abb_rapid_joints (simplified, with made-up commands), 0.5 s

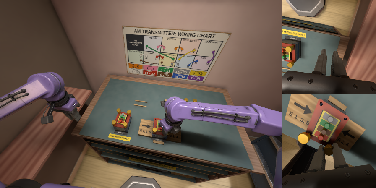R joints 91 44 80 125 -64 -99 -103, 379 -106 108, 0 0 -100, 56 -83 0, 23. L joints 135 90 53 131 -44 -119 76, 370 340 201, 0 0 -100, 10 100 0, 17. Torso joints 763. Base. Head 5 48. Camera 129 7 662, 67 6 -74, 9 -100 0
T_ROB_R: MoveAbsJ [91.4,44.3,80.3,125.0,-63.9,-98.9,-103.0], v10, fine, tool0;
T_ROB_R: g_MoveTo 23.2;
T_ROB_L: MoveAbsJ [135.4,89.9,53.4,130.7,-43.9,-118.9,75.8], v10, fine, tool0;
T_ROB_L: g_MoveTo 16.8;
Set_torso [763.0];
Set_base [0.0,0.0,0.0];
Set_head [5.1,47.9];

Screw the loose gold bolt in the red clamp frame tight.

T_ROB_R: MoveAbsJ [100.8,42.7,71.2,125.0,-63.0,-90.8,-27.0], v80, fine, tool0;
T_ROB_R: g_MoveTo 0.0;
T_ROB_L: MoveAbsJ [135.5,89.8,53.5,130.6,-43.6,-119.1,75.9], v10, fine, tool0;
Set_torso [761.9];
